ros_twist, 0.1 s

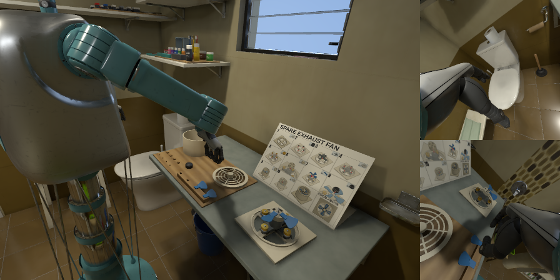R 412 -275 165, 1 0 -100, -23 -97 0, 14, tips 17 26 106, 17 68 108, 6 43 74. L 366 446 157, 0 0 -100, -91 -42 0, 96, tips 15 12 123, 21 -106 124, 4 -106 125. Base. Camera -194 -767 627, 69 59 -42, 66 -75 4

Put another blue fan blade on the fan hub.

right_twist: {linear: {x: -0.102, y: 0.101, z: -0.202}, angular: {x: 0.00, y: 0.00, z: 0.00}}
right_gripper: {position: 0.014}
right_thumb: {thumb_x: 0.000, thumb_y: 0.000, thumb_z: 0.000}
right_index: {index_x: 0.000, index_y: 0.000, index_z: 0.000}
right_middle: {middle_x: 0.000, middle_y: 0.000, middle_z: 0.000}
left_twist: {linear: {x: 0.000, y: 0.000, z: 0.000}, angular: {x: 0.00, y: 0.00, z: 0.00}}
left_gripper: {position: 0.096}
left_thumb: {thumb_x: 0.000, thumb_y: 0.000, thumb_z: 0.000}
left_index: {index_x: 0.000, index_y: 0.000, index_z: 0.000}
left_middle: {middle_x: 0.000, middle_y: 0.000, middle_z: 0.000}
cmd_vel: {linear: {x: 0.000, y: 0.000}, angular: {z: 0.00}}
